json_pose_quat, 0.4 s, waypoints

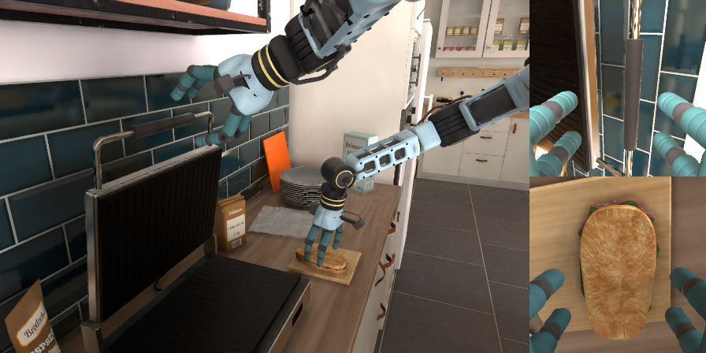R 523 -256 51, 15 -3 -99, 20 98 0, 82, tips 19 -49 131, 19 49 132, -19 49 132, -19 -49 132. L 655 100 452, 87 -5 -49, 49 -2 87, 61, tips 19 39 131, 19 -39 131, -19 -39 131, -19 38 131. Camera 342 596 540, 36 -88 -31, -93 -37 -1
{"right": {"position": [0.523, -0.256, 0.051], "rotation": [0.074, 0.101, 0.992, -0.006], "gripper": 0.082, "thumb": [0.019, -0.049, 0.131], "index": [0.019, 0.049, 0.132], "middle": [-0.019, 0.049, 0.132], "ring": [-0.019, -0.049, 0.132]}, "left": {"position": [0.655, 0.100, 0.452], "rotation": [0.369, 0.627, 0.593, 0.346], "gripper": 0.061, "thumb": [0.019, 0.039, 0.131], "index": [0.019, -0.039, 0.131], "middle": [-0.019, -0.039, 0.131], "ring": [-0.019, 0.038, 0.131]}}

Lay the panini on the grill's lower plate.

{"right": {"position": [0.524, -0.256, 0.031], "rotation": [0.077, 0.101, 0.992, -0.007], "gripper": 0.081, "thumb": [0.019, -0.048, 0.130], "index": [0.019, 0.049, 0.131], "middle": [-0.019, 0.049, 0.131], "ring": [-0.019, -0.049, 0.131]}, "left": {"position": [0.655, 0.100, 0.453], "gripper": 0.062}}
